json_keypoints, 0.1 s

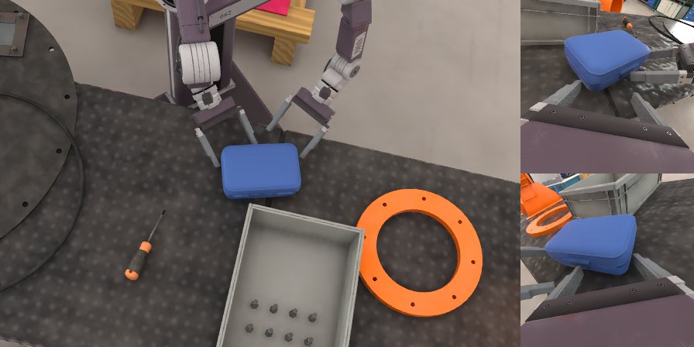R 428 -244 31, 86 1 -51, -2 -100 -6, 110. L 474 -100 35, 22 -80 -56, -96 -26 0, 110. Camera 999 -709 1576, -28 29 -91, 55 83 9
{"right": {"points": [325.0, -245.5, 92.6, 429.7, -179.2, 35.5, 426.6, -308.9, 27.2]}, "left": {"points": [447.6, -4.4, 102.3, 410.9, -117.5, 35.3, 536.3, -83.4, 35.2]}}

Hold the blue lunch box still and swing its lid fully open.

{"right": {"points": [331.2, -239.5, 92.6, 435.9, -173.2, 35.5, 432.9, -302.9, 27.3]}, "left": {"points": [440.2, -13.8, 102.4, 403.5, -126.9, 35.4, 529.0, -92.8, 35.3]}}
